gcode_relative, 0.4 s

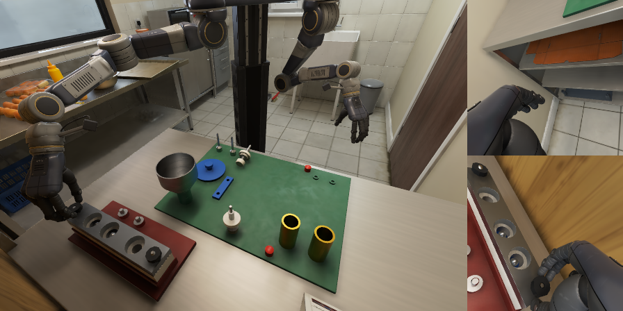R 476 -657 923, 0 1 -100, 99 -16 0, 32, tips 15 23 124, 24 70 125, 7 70 125, -10 40 66, -21 39 60. L 302 269 833, -9 0 -100, -100 0 9, 96, tips 15 12 123, 21 -106 124, 4 -106 125, -13 -107 122, -28 -104 102. Base. Camera 898 -341 1321, -76 17 -63, 26 96 -6

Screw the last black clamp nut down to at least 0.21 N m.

T1 G91 G1 X0.2 Y-0.4 Z0.5 A-0.3 B0.3 C23.9 S23.0
T1 M100 (thumb) 0.4 6.6 0.0
T1 M100 (index) 0.2 0.3 0.2
T1 M100 (middle) 0.0 -1.5 0.3
T2 G91 G1 X0.4 Y0.0 Z-0.2
